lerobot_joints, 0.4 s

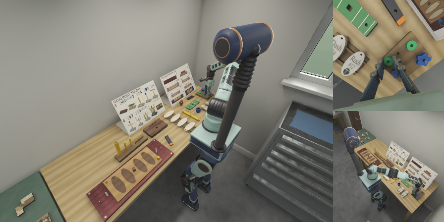R joints 78 58 35 80 -37 53 -94, 351 -495 47, 0 -1 -100, 87 -50 0, 29. Torso joints 433. Base. Camera -225 744 942, 51 -56 -65, -74 -67 0
{"j1.pos": 78.1, "j2.pos": 58.2, "j3.pos": 34.6, "j4.pos": 79.8, "j5.pos": -37.2, "j6.pos": 53.2, "j7.pos": -94.1, "grip.pos": 21, "t1.pos": 433.2, "forward.pos": 0.0, "left.pos": 0.0, "turn_left.pos": 0.0}

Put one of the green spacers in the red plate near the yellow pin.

{"j1.pos": 78.8, "j2.pos": 55.3, "j3.pos": 35.7, "j4.pos": 80.1, "j5.pos": -35.6, "j6.pos": 55.8, "j7.pos": -94.9, "grip.pos": 0, "t1.pos": 433.2, "forward.pos": 0.0, "left.pos": 0.0, "turn_left.pos": 0.0}
